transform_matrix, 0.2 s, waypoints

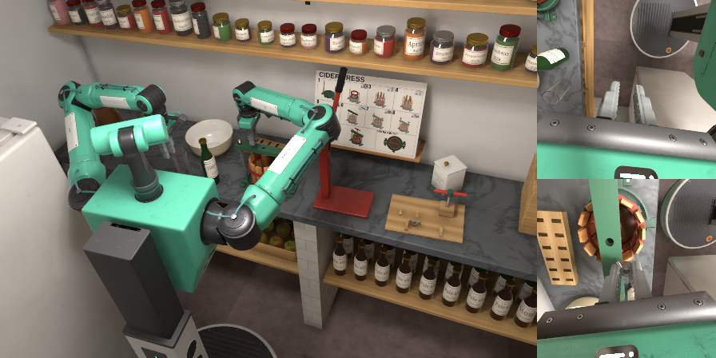R 605 -75 256, -1 -1 -100, -100 -4 2, 17. L 318 102 400, 0 -2 -100, -99 14 0, 21. Base. Camera -681 -702 1341, 67 31 -67, 32 -94 -11
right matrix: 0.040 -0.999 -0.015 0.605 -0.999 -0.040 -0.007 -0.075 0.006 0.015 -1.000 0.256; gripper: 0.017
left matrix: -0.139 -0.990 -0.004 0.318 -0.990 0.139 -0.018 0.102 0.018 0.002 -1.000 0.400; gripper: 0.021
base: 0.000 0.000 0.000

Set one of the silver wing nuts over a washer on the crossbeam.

right matrix: 0.075 -0.997 -0.011 0.628 -0.997 -0.075 0.000 -0.024 0.000 0.011 -1.000 0.256; gripper: 0.000
left matrix: -0.139 -0.990 -0.005 0.318 -0.990 0.139 -0.018 0.102 0.019 0.003 -1.000 0.400
